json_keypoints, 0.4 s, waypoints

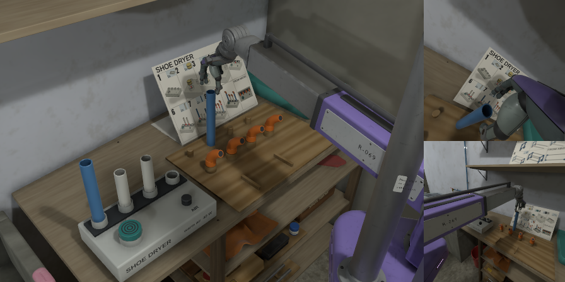R 595 625 252, 0 0 -100, 68 73 0, 64, tips 15 8 122, 24 87 123, 6 87 123, -9 32 78, -18 32 70. Base. Camera -578 339 918, 78 19 -60, 23 -97 0
{"arm": {"points": [595.3, 624.7, 372.5, 566.3, 594.5, 252.4, 623.9, 656.1, 252.6], "thumb": [15.0, 8.0, 122.1], "index": [24.0, 87.3, 122.8], "middle": [6.5, 87.2, 123.0], "ring": [-8.5, 31.7, 78.3], "little": [-18.0, 32.0, 70.1]}, "base": [0.0, 0.0, 0.000]}

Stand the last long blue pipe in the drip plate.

{"arm": {"points": [595.4, 624.3, 366.0, 568.7, 596.4, 245.9, 621.7, 653.2, 246.1], "thumb": [15.0, 12.5, 122.1], "index": [24.0, 81.3, 122.8], "middle": [6.5, 83.2, 123.0], "ring": [-8.3, 30.7, 77.3], "little": [-17.8, 32.3, 70.1]}}
